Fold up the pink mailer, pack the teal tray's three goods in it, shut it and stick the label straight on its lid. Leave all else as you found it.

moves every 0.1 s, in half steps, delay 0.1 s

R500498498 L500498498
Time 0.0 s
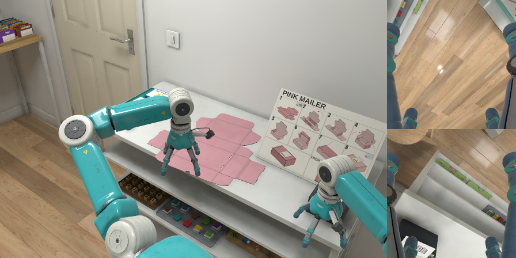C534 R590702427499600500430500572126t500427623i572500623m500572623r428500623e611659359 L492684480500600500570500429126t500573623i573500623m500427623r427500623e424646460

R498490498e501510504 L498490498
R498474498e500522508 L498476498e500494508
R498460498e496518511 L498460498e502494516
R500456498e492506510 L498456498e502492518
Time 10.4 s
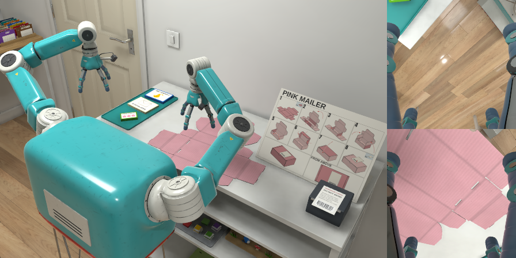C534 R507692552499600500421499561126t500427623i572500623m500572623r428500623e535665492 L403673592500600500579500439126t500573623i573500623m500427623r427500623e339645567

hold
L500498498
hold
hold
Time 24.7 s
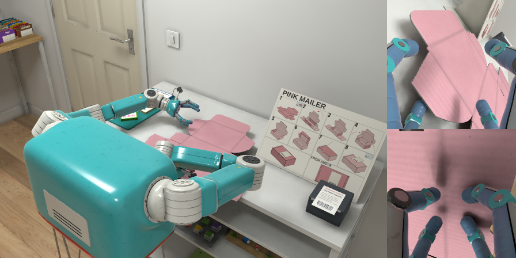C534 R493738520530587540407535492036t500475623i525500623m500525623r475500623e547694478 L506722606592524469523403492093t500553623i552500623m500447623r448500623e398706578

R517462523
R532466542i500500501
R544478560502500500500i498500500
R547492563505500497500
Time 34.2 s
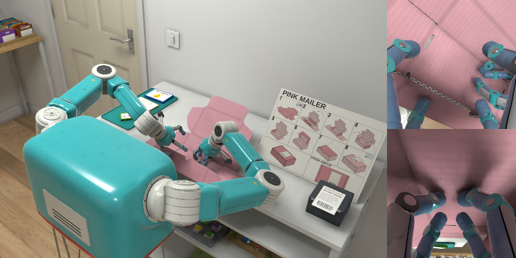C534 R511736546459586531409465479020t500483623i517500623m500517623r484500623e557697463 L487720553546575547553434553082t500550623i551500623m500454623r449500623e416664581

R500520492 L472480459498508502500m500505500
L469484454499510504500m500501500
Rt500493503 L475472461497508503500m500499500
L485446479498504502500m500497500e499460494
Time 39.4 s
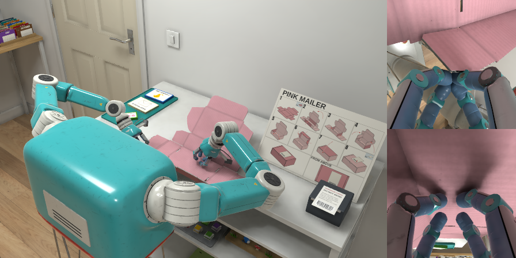C534 R511736546460586531409465479019t500484623i516500623m500517623r484500623e558698463 L454730549553571453584450519004t500509621i507500621m500492621r493500621e356675582

Rt500493503 L560482527t500500501i499500499m500502499r501500499e551496517
L559484507500498500500i498500499m500503499r502500499e557496516
L555488490t500493496i489500494m500512494r511500494e554504512
L552492478t500488492i481500488m500519487r519500488
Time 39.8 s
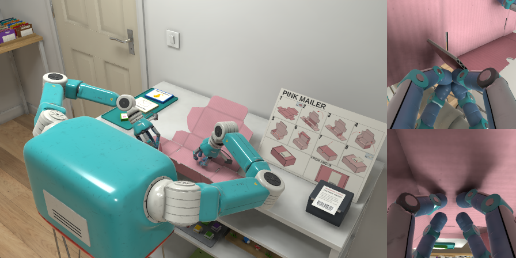C534 R511736546459586531409465479019t500484623i516500623m500517623r484500623e558698463 L466726555554571455584451523004t500509622i507500621m500492622r493500621e366674585

L545492482t500489493i483500489m500518488r517500489
L527492527500492498500t500496498i492500496m500509495r508500496
L510490580499486494500t500501501i500500501m500501500r499500500
Ri513500504 L500490609497482495500i500500499
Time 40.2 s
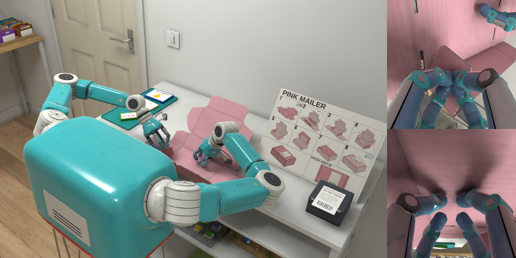C534 R511736546459586531409465479019t500484623i516500623m500517623r484500623e558698463 L476725555556571457583450525001t500507621i506500621m500493621r494500621e374676587

L500488615497480495500t500497498i494500496m500507496r506500496
L500488617497480495500t500502501i502500501m500498501r497500501
Rt500492503 L502492616497480495500t500499499i497500499m500503498r502500499
L513514602496484493500t500495498i492500497m500509496r507500497
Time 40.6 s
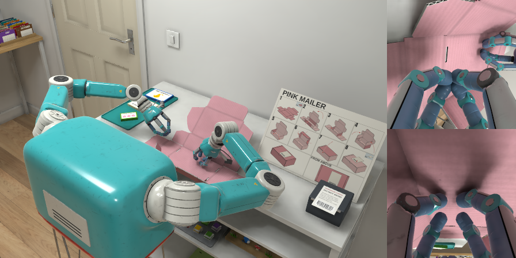C534 R511736546459586531409465479019t500484623i516500623m500517623r484500623e558698463 L476722580565567463576448538004t500509622i507500621m500492622r493500621e370678586

L525540583496486491500t500491495i488500493m500513492r512500493
L536552551496490491500t500492496r511500494
L542548521498494492500t500502501i504500501m500498501r497500502
L546530485499496494500t500502502i504500502m500497502r496500502
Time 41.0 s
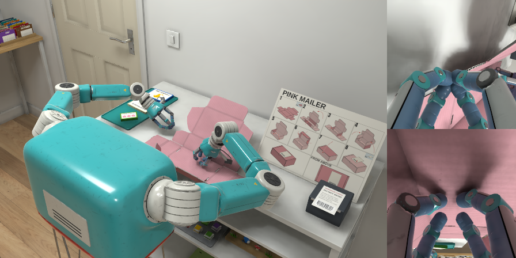C534 R511736546459586531409465479019t500484623i516500623m500517623r484500623e558697463 L481729598572561468568444547002t500508621i506500621m500493622r494500621e376686586

L542508460
L515482449503500503500r499500501
L490470445504500507500m500501500r496500502
Ri513500504 L485470436502498510500r492500504
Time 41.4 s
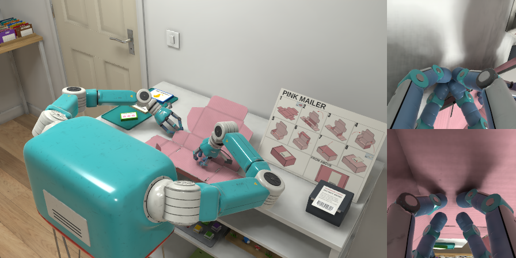C534 R511736546459586531409465479019t500484623i516500623m500517623r484500623e558697463 L488731593574560469566443549008t500510624i509500623m500489624r497500620e380688586

L495474431502496510500r490500505
Rt500491503 L516484435502494510500r489500506e516446507
L532494441503492512500r489500505e536452506
Ri514500504 L540494452502490510500r492500503
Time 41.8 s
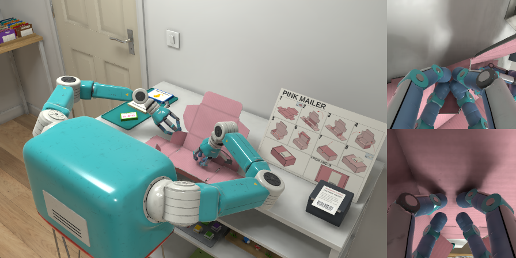C534 R511736546460586531409465479019t500484623i516500623m500517623r484500623e558698463 L487725580571565473568446550007t500510624i510500623m500490624r492500623e378677587

L536492461502492508500
L524494478503496505500r496500502
Rt500491504
L500498500r499500501
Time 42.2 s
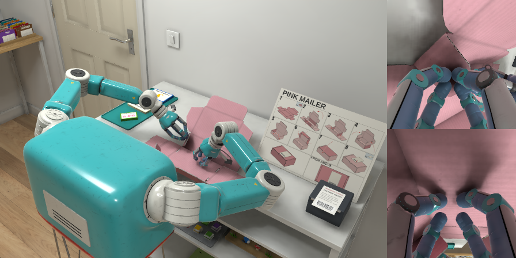C534 R511736546459586531409465479019t500484622i517500623m500517623r484500623e558698463 L495724572568570479568449552006t500510624i510500623m500491624r486500625e387671587

Lr501500500
hold
L496494501t500502500i502500500m500498500r500500499
L484482502500504500500r500500499
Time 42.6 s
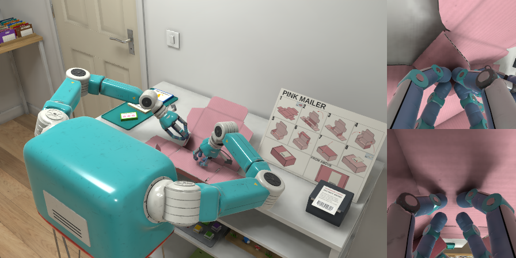C534 R511736546459586531409465479019t500484623i517500623m500517623r484500623e558698463 L495724572568570479568449552006t500510624i510500623m500491624r487500625e387670587

Ri514500505 L472468504500508502500t500504500i504500500m500495500r497500499
L466464506500510502500r496500499
L462464503502514500500t500505500i505500500m500495500r493500499
Rt500490504 L457472500504516499500m500496500r497500500
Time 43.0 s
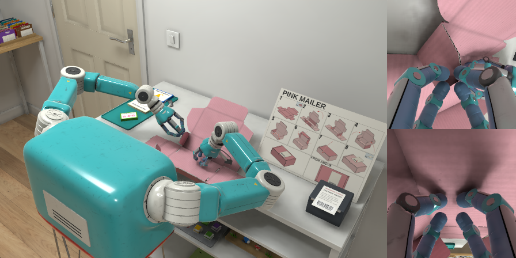C534 R511736546459586531409465479019t500484623i517500623m500517623r484500623e558698463 L489718573567570476571449549013t500513623i513500623m500487623r486500623e382668587

L454480496509516494500t500505500i506500500m500495500r496500500
L447492492514518489500m500496500
L440504489517522486500t500505500i506500500m500494500r496500500
L437514486523524483500
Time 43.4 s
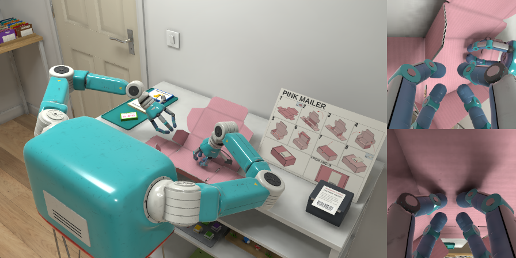C534 R511736546459586531409465479019t500484623i517500623m500517623r484500623e558698463 L478715572566569472574443536023t500519623i518500623m500482623r481500623e371667586

L436518482524526480500t500505500i505500500m500494500r495500500
L434520482524526480500
L435520484524526480500t500505500i505500500m500495500r494500500
L435520484524526480500
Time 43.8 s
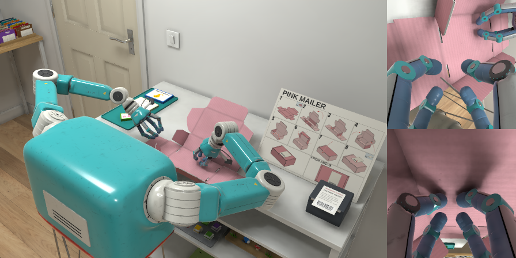C534 R511736546459586531409465479019t500484623i517500623m500517623r484500623e558698463 L464718568570565471570429510035t500524623i524500623m500476623r477500623e355669582

L437522484522524481500t500505500i506500500m500495500r494500500
Rt500490503 L441524485522522481500m500496500
L452530486519520485500t500505500i506500500m500494500r495500500
L473542492512514491500r496500500
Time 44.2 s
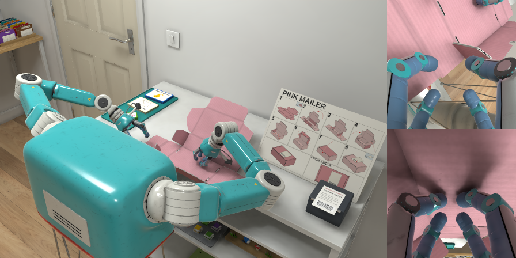C534 R511736546459586531409465479019t500484623i516500623m500517623r484500623e558698463 L450724564574559469558420485045t500529623i529500623m500471623r471500623e341671574

L494550499505508495500t500504500i504500500m500496500r496500500
L509542510
L519528520e522524514
L525512527
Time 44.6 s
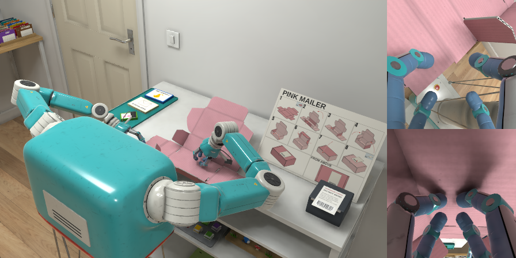C534 R511736546459586531409465479019t500484623i516500623m500517623r484500623e558698463 L447733564575557467552418476054t500534624i534500623m500466623r466500623e340677573

L523494530
L512472518
L509450502500506502500
Ri515500505 L517430492502518502500
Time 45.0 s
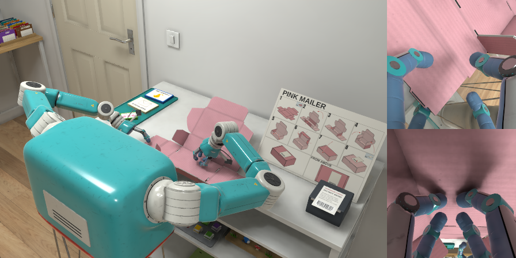C534 R511736546459586530409464479019t500484623i516500623m500517623r484500623e558698463 L452732569575558467552418476056t500534624i534500623m500466623r466500623e344678576

L529420483502526502500
Rt500491504 L544418469501522504500
L559426460503512505500
L567440450503504505500
